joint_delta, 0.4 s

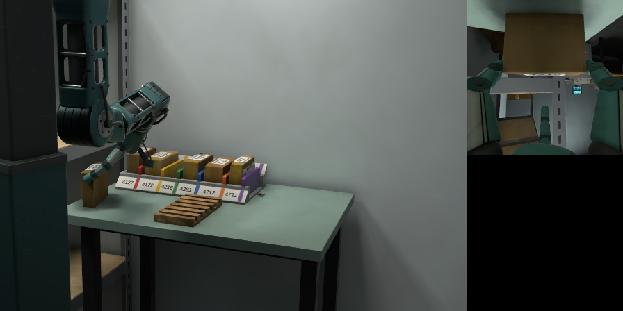R joints -15 -7 108 38 -74 -151, 288 244 112, -43 71 -56, -88 -21 41, 124, tips 0 -74 154, 64 37 154, -55 32 156. Torso joints 785. Base. Camera -704 -906 455, 79 57 -22, 59 -81 2

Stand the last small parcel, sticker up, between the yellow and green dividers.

R500500500500500500485t500504501i494497501m497502499
